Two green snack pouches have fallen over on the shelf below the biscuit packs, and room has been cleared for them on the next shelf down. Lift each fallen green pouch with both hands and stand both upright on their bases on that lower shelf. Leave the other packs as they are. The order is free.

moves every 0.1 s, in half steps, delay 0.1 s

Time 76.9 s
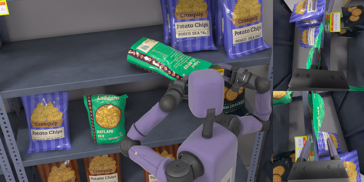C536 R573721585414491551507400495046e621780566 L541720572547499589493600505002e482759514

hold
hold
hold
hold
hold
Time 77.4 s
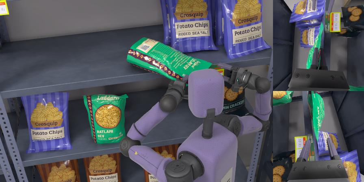C536 R573721585414491551507400495046e621780566 L541720572547499589493600505002e482759514

hold
hold
hold
hold
hold
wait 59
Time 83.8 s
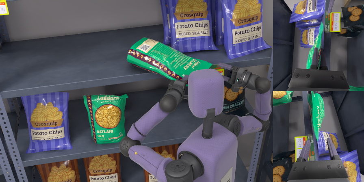C536 R573721585414491551507400495046e621780566 L541720572547499588493600505002e482759514

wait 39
R491498502500500500494
R480498508
R468500518
R458500524e505496497
R456498526
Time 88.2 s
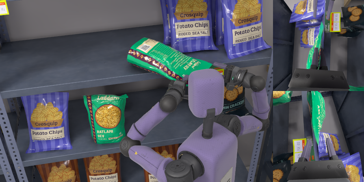C536 R566721590414491550507400495040e621779566 L541720572547499589493600505002e482759514

R456500526
R455500527
R458500526
R467498520
R477498514
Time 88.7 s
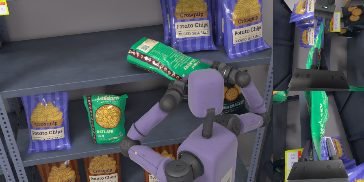C536 R555721598414492550507400495040e621775569 L541720572546499589493600505002e482759514

R487498503
R496498497
hold
R501498496500500500460
hold
hold
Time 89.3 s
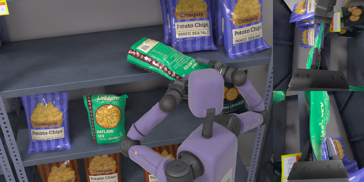C536 R553722599414492551507400495040e621774570 L541720572547499588493600505002e482759514

hold
hold
hold
hold
hold
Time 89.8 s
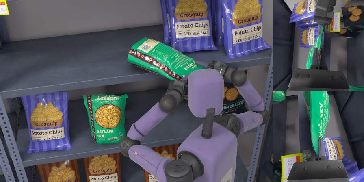C536 R553721599414492551507400495002e621774570 L541720572547499588493600505002e482759514

hold
hold
R501490496502500502500 L499488496502500500500
R501476494 L499474496502502502500
R501450494504502503500 L497450495501502504500
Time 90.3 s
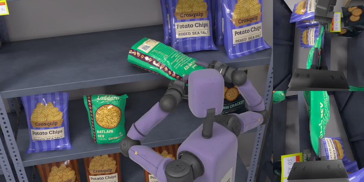C536 R553721599414491551508400495002e621773570 L541719572547499588493600505002e482758514

R499426494505504505500 L495426493503502505500
R498410489507504508500 L494412489505504505500
R497404487507504508500 L493406486507504506500
R493404484505504507500 L487404485507502506500
R490402481506504509500 L483406482507502506500
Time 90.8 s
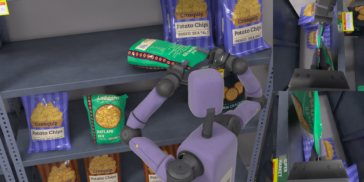C536 R552701598416486552511401492002e617757578 L539699571550499587489599508002e484743515

R486404479506504509500 L482406480507504506500
R484404478507506508500 L480406477507504506500
R483404476507506508500e459424502 L479408475507502506500
R481408476507504508500e456428497 L477410475507502506500
R479414475505504507500 L474414476505502503500
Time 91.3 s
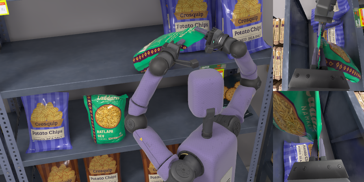C536 R548675593419479555516402487002e608734581 L534674567553498585483598513002e490724511

R481420476505504507500 L476424477505502503500
R488444479505502505500 L484448480
R495466487 L490468488504500501500
R497484493 L495486495
R498494498502500502500
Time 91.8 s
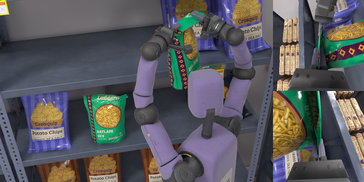C536 R544658588421475556519403483002e599720577 L529656562555496584481597517002e499711504

hold
R499498496
hold
hold
L504498493
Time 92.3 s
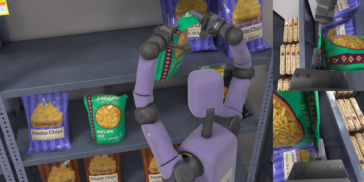C536 R543658589421474556519403483002e599720577 L528657563555496584481597517002e499711504

hold
hold
hold
R499502496 L497504495
R498510498e507514497 L499512496e504512503
